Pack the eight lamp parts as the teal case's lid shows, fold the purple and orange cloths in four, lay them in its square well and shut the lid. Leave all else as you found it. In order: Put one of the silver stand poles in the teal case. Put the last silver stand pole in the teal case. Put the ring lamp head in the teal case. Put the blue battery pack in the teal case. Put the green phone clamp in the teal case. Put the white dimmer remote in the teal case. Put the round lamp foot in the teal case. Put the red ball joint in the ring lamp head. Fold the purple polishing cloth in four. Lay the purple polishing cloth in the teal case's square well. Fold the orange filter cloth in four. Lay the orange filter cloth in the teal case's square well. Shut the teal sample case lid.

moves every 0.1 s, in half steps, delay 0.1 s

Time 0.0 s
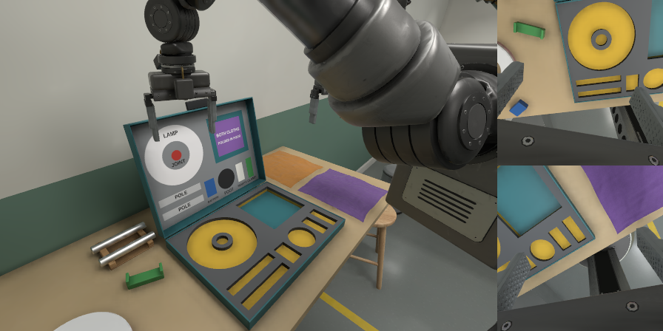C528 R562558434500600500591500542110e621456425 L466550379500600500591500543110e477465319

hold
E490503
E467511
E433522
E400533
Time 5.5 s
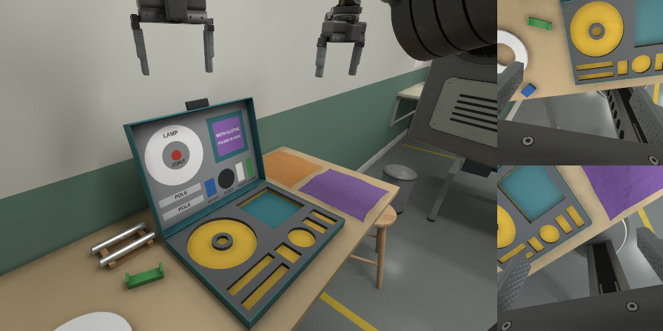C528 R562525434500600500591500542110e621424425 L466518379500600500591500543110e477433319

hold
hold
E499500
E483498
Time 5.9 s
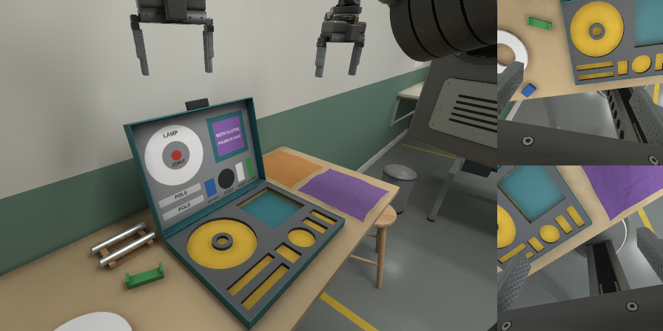C528 R562525434500600500591500542110e621424424 L466518379500600500591500542110e477433319

E455495
L500500500 E425491
E408489
E413490
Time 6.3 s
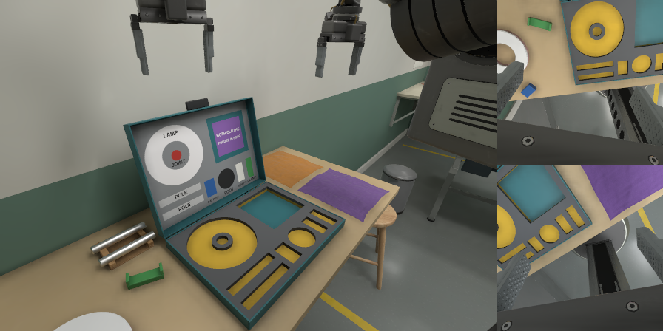C528 R562525434500600500591500542110e621424424 L466518379500600500591500542110e477433319

E439493
hold
hold
hold
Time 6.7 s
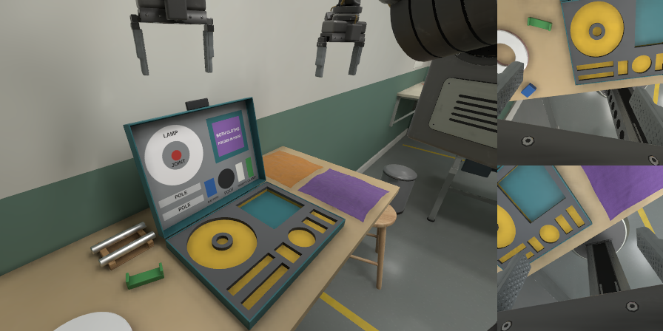C528 R562525434500600500591500542110e621424424 L466518379500600500591500542110e477433319

hold
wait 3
L499500498
L489498492503500501500
L476498486504502503500
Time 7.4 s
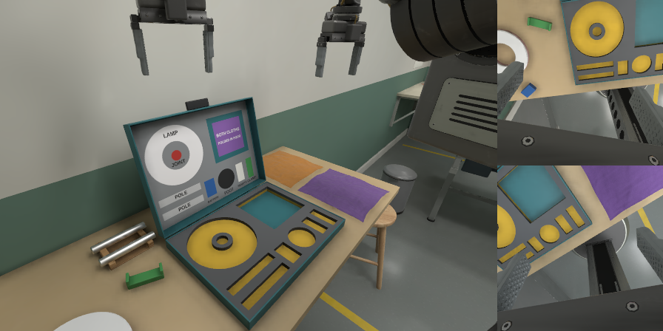C528 R562525434500600500591500542110e621424424 L466518379500600500591500542110e477433319

L461500476506504503500e497506465
L449502464509504504500e497510454
L437506452511506508500e496518438
L428512444512506509500e494528430
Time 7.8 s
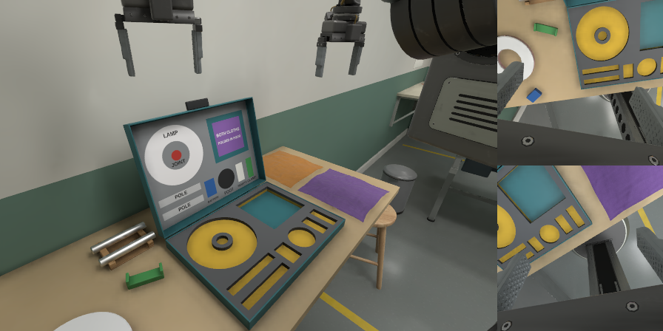C528 R562525434500600500591500542110e621424425 L458518374498600505591500541110e476435310

L425520434512510509500e493536424
L421532427511512508500e491546421
L424544423509514509500e491556421
L427560421509518509500e488566424
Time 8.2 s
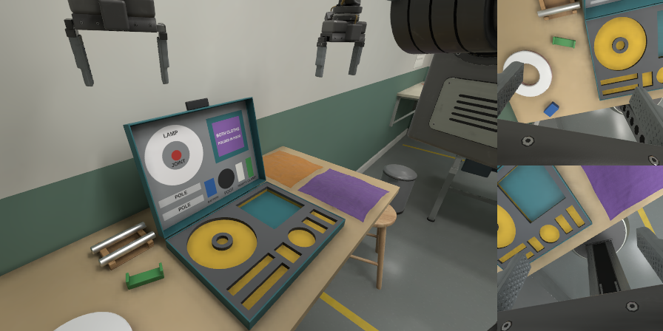C528 R562525434500600500591500542110e621424425 L446522363494599512594501535110e475441299

L435574424508522510500e488576429
L444590431505526509500e486586437
L456604440502530508500e484594450
L465614453500534509500e483594464
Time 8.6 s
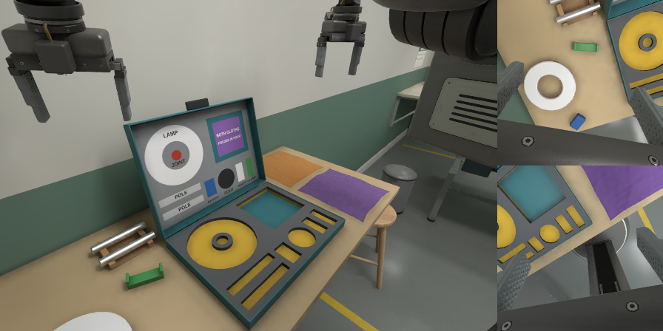C528 R562525434500600500591500542110e621424425 L433535349491598519597505522110e473455285

L477618467498538508500e480600477
L487620484494542510500e479600491
L495616498493546508500e480592504
L500610512491548509500e478582519
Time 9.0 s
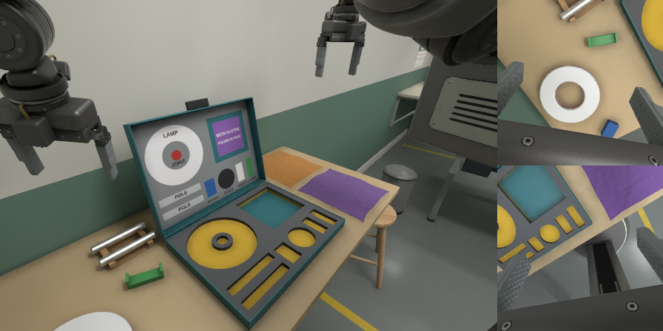C528 R562525434500600500591500542110e621424425 L428557342491597521600509498110e469473280

L502600520490548510500e477574529
L504586528490548510500e478562535
L504574532490548510500e483552539
L504562532490544510500
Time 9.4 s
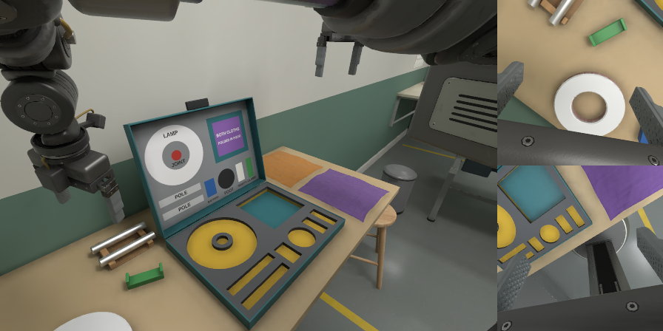C528 R562525434500600500591500542110e621424424 L428576345491598518593514467110e465488285

L502550533490540510500
L500538530490536510500e487530535
Re498500501 L498528526491530509500e490516531
L497518520495522507500
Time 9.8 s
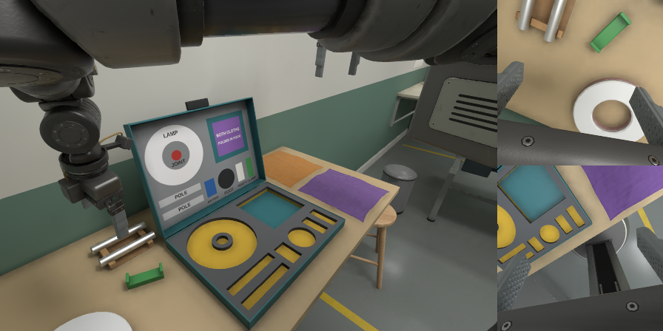C528 R562525434500600500591500542110e621424425 L428587352489599513578516439110e462496294

L499510514496516505500
L500506504
hold
hold
